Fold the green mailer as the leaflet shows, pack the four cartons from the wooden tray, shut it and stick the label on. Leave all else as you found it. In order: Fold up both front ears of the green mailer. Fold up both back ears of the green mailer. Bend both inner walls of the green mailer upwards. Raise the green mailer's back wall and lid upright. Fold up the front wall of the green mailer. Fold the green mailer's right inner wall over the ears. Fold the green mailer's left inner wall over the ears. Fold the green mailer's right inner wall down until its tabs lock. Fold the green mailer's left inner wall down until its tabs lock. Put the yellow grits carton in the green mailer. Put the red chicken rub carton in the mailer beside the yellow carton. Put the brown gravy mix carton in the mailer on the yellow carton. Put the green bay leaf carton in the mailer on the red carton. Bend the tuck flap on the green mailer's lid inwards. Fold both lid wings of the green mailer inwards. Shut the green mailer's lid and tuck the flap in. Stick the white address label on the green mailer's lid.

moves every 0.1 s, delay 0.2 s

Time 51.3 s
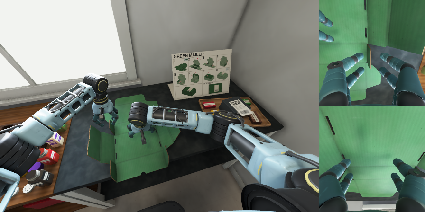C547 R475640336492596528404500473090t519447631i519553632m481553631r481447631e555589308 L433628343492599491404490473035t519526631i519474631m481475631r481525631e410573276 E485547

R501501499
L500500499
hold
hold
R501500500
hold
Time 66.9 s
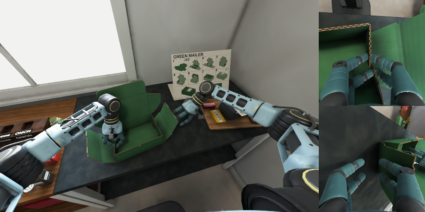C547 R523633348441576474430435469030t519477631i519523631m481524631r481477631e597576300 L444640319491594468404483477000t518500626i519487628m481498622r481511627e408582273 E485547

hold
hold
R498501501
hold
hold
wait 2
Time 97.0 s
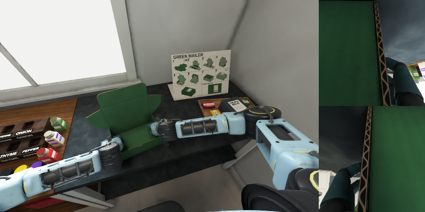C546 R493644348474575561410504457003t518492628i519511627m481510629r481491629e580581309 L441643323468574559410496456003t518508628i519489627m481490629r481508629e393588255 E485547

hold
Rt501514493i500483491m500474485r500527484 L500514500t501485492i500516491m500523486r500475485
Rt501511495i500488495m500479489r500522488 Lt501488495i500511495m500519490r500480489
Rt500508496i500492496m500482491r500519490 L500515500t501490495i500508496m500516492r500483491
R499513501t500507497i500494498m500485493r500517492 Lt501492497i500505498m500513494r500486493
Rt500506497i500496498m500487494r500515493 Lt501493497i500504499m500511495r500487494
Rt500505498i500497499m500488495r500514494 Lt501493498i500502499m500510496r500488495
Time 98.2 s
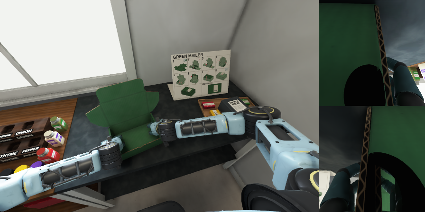C546 R493644348474575561410504458006t518491629i519513628m481511630r481490630e579581309 L441644323468575558410496456006t518510629i519488627m481489629r481510629e393588255 E485547

Rm500491496 Lt501495498
hold
hold
hold
R500510501t500502499i500499500m500495498r500506498 L499510501t500497499m500503499r500495498
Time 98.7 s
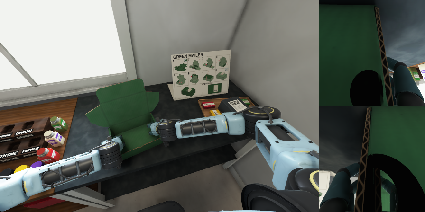C546 R493644348475575561410504458006t519490629i519513628m481511630r481490630e580581309 L441644323468575558410496456006t518510630i519487628m481489629r481510629e393588255 E485547

R500507501t499500500i500500499m500499500r500500501 L499508501t499500500m500499500r500499500
Rt500498500i500502500m500502500r500498500 L499507501t500502500i500498500m500498500r500502500
R500506501t500496500i500505500m500504500r500496499 Lt500504500i500495500m500496500r500504500
Rt501490501i500509502m500510501r500490500 L498506500t501510500i500490501m500491501r500509500
R500505501t500489501m500510501r500489500 L498505500t501511501i500492502r500510501
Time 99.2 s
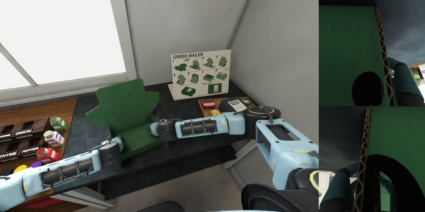C547 R493644347474575561410504457009t518488630i519514628m481512630r481488630e580581309 L441644322469576558410496456010t518512630i519487628m481488629r481513630e393588255 E485547

R500503501t500492501i500504502r500492501 L498503500t500507501i500495502m500493502
R501499501503500501500i500502502 L498500500503500502500r500504501
R501494501499500500500i500502501 L498494500500500500500i500499501m500497501
R501487500494500498500 L499488499495500497500
R501481498488501496500 L499481499490500493500
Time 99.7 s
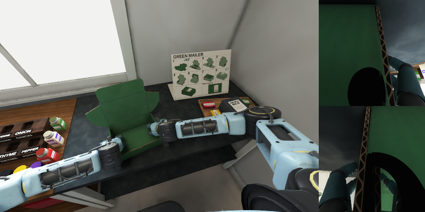C547 R493643347474575561410503457028t519477631i519522630m481522631r481477631e580580308 L441643322469575558410496457029t518523631i519478630m481479631r481523631e393588254 E485547

R502477496483501495500 L500477497485500490500
R502475495480501493500i500499500 L501474496482500489500i500501500e493482506
R502474495478500492500 L501474496480500488500i500501500e495482508
R502474496478500491500i500498500 L501474496479500489500e497483510
R503475497477500490500 L500475496479500489500e499485510
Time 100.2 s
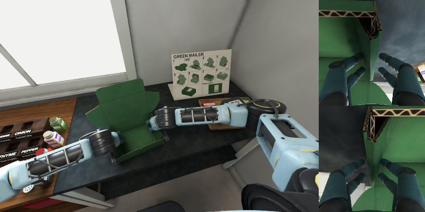C547 R494636346480587546409501458031t519477631i519525631m481522631r481477631e580575310 L442636320478587544410499457031t518523631i519476631m481477631r481523631e390583254 E485547

R506477499478500490500i500497500 L497478495479500489500
R509481500478499490500i500497500 L494482494478500489500i500502499
R512486503478499490500i500499500 L489486493478500490500
R513491505479500490500 L487491493479500490500
R511499504484500493500 L490499494485500493500i500499500
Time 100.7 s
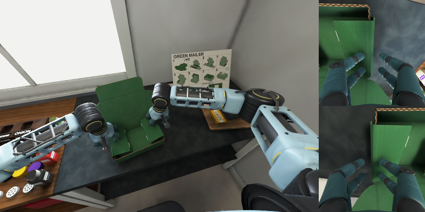C547 R497627345492598517409500458029t519477631i519522631m481522631r481477631e575568314 L441627318492598516410500457029t518523631i519477631m481477631r481523631e389577257 E485547

R506506502i500501500e490498503 L494506496
R503511500 L498511498
R502513499 L500513498
R501516499m500501501 L500516499i500499501
R501518499i500503501m500502501 L500518499m500498501
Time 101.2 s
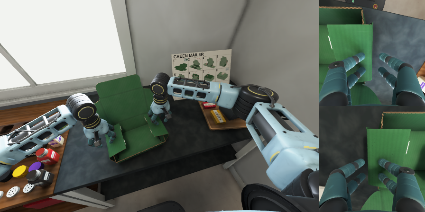C547 R500627346499600500410499457028t519477631i519521630m481522630r481477631e570567316 L438627317500600501410501457028t518523631i519478630m481478630r481523631e389576257 E485547

Ri500505502m500504502 L499518499i500497502
Ri500506503 L499518498i500496503m500497502
R502517500i500508504m500507503 Lm500496503
Ri500509504m500508504 Li500495504
Ri500510505 Li500494504m500495503
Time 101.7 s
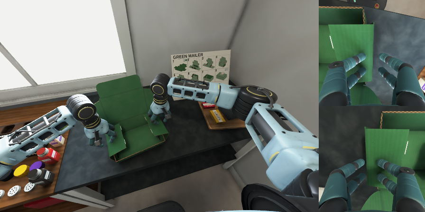C546 R499627347497600500410498458025t519477631i519518628m481519629r481477631e569567317 L438627318502600502410503457027t518523631i519480629m481479629r481523631e388577259 E485547

Ri500511505m500509504 Lm500494503
R502516499i500512505m500510504 L498515498i500493505
R501514499i500512505m500511504 L499510498i500492505m500493504
R500513499i500513505m500511504 L499506498i500492505
R500511498i500513505m500510504 L500502499i500492504
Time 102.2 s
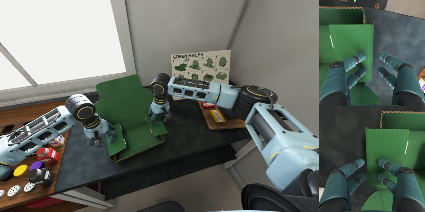C546 R499627347497600500410497458026t519477631i519520629m481520630r481477631e570567317 L437627318503600502410503456027t518523631i519479630m481479630r481523631e388577258 E485547

R500510498m500509503 L500495499m500495502
Rm500505502 L502485499498501505500m500497501
R502510499i500503502m500501501 L505476501498501506500i500497501m500499500
Ri500498501m500496500 L511470504497502507500i500502498m500503498
R503509499i500495500m500492499 L520474508496501508500i500505497m500504498e519484529
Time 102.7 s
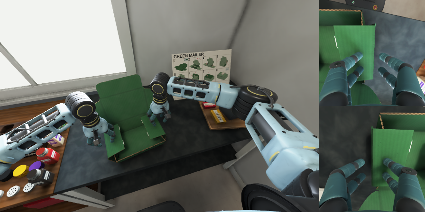C547 R499626346497600499410497457040t519477631i519533634m481534633r481477631e570567316 L438624317500600500410500457035t518523631i519472634m481473633r481523631e389576258 E485547

Ri500493499m500490499 L531483513495501510500e529479538
Ri500490499m500490498 L540491517495500511500m500502499e538472544
Ri500490499m500490498 L545495520495500511500e546469545
Ri500490499m500490498 L539496518497500510500e542473536
Ri500491499 L525498511
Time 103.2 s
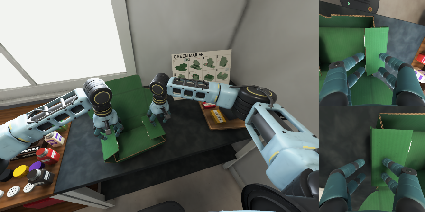C547 R498627346498600499410497457036t519477631i519529632m481528632r481477631e570567316 L448616321488599494410486458030t518523631i519476631m481476631r481523631e398569270 E485547

Ri500491499m500498499 L512499505
Ri500493500m500502500
Rm500505501
hold
Ri500500502m500508502
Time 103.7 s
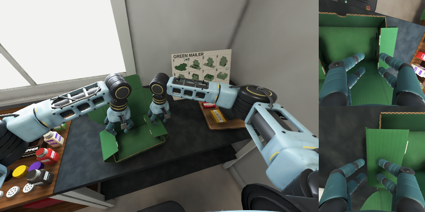C547 R499627346498600499409498458026t519477631i519520630m481518630r481477631e570567316 L455615324481598492411479459030t518523631i519477631m481477631r481523631e408562279 E485547

Rm500509502
Ri500501502m500510502
Ri500502503m500510502 L500501500
Ri500503503m500510502
Rm500510502
Ri500503502m500509502
Ri500503502m500509502
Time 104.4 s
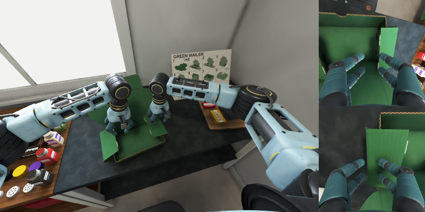C547 R498627346499600499409498458027t519477631i519520631m481521630r481477631e570567316 L455615324481598492411479459030t518523631i519477631m481477631r481523631e408562279 E485547

Ri500503502m500508502
hold
Rm500506502
hold
Rm500504501
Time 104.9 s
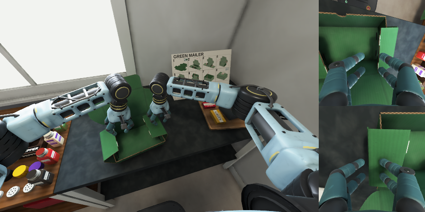C547 R498626346498600499409498458031t519477631i519524631m481525631r481477631e570567316 L455615325481598492411479459030t518523631i519477631m481477631r481523631e408562279 E485547

Ri500499501m500503501
Rm500502501
Rm500501501 L502504500499500500500
Ri500498501 L505515502499500502500
Rm500500501 L507527503498500503500
L504534502
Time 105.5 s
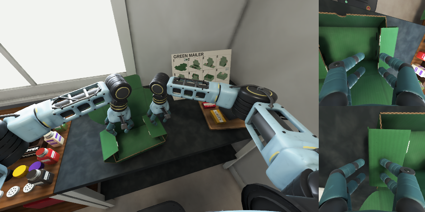C547 R498626346498600499409498458031t519477631i519525632m481526632r481477631e570567316 L455616325481598492411479459030t518523631i519477631m481477631r481523631e408562279 E485547

Ri500498500 L497534498
Rm500500501 L488526494
L481517491
Rm500500501 L476509489
L474505488501500499500
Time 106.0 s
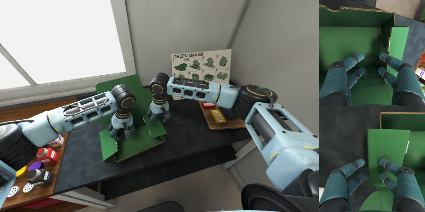C547 R498626346498600499410498457029t519477631i519523631m481524631r481477631e570567316 L454627324478597490412476459030t518523631i519477631m481477631r481523631e410567279 E485547

L473504488
Rm500501500 L475505489
L480512491500500499500
Ri500501501 L487518494500500498500
Ri500502501 L493523497501500496500e492506491
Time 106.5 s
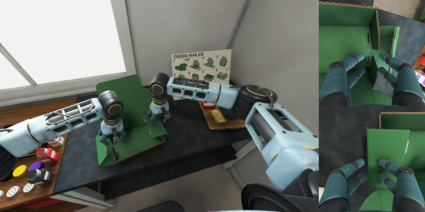C547 R498626346498600500410498457028t519477631i519521631m481523631r481477631e570567316 L445630320479597491412478459030t518523631i519477631m481477631r481523631e401568273 E485547

L497524499502500495500
Ri500503501 L499525499503500494500
Ri500503502m500502502 L500523500503500495500
L500516500
Ri500504502 L500508500501500498500
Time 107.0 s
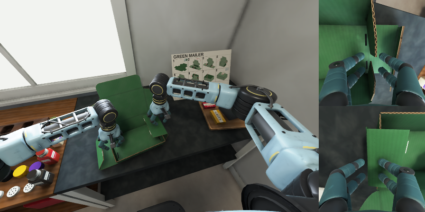C547 R498627346498600500410498457028t519477631i519521630m481523630r481477631e570567316 L442639318485599493410483459030t518523631i519477631m481477631r481523631e397571269 E485547

hold
hold
Ri500505502m500502502
Lt500498500i500503500m500503500r500498500
Ri500505502 Lt500495500i500505500m500505500r500495500
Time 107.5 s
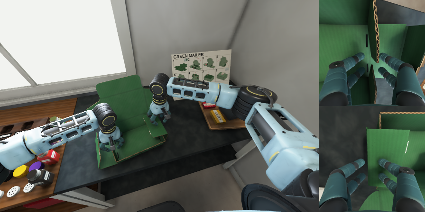C547 R498627346498600500410498457028t519477631i519522631m481523631r481477631e570567316 L442642318487599495410486458030t518523631i519477631m481477631r481523631e397573268 E485547

Li500505500m500505500
Lt500495500i500505500m500505500r500495500
Lt500495500i500505500m500505500r500495500
Lt500495500i500505500m500505500r500495500
Rm500500501 Lt500495500i500505500m500505500r500495500
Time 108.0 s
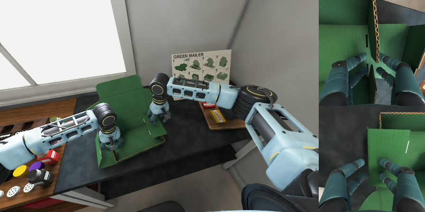C547 R498627346498600500410498457030t519477631i519523631m481524631r481477631e570567316 L442642318487599495410486458018t518517631i519482631m481483631r481517631e397573268 E485547

Ri500504501 Lt500495500i500505500m500505500r500495500
Lt500495500i500505500m500505500r500495500
Lt500495500i500505500m500505500r500495500
Rm500499500 Lt500495500i500505500m500505500r500495500
Ri500504501 Lt500498500i500505500m500505500r500495500
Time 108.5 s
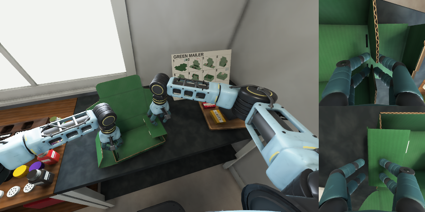C547 R498627346498600500410498457030t519477631i519523631m481524631r481477631e570567316 L442642318487599495410486458003t518509631i519490631m481490631r481510631e397573268 E485547

L501500500t500494497i500510495m500510495r500490495
Rm500498501 Lt500485491i500524486m500523486r500477486
Lt500476485i500534475m500534475r500466475
Lt500476484i500534474m500534474r500466474
Lt500477485m500533475
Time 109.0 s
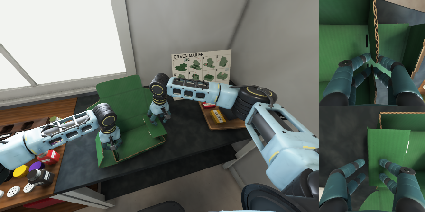C547 R498627346498600500410498457030t519477631i519523631m481524631r481477631e570567316 L442642318487599495410486458000t518506630i519493631m481494631r481507631e397573268 E485547

Rm500497501 L501499499
hold
hold
Ri500505502
Rm500497501
L501500498
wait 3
R502506500
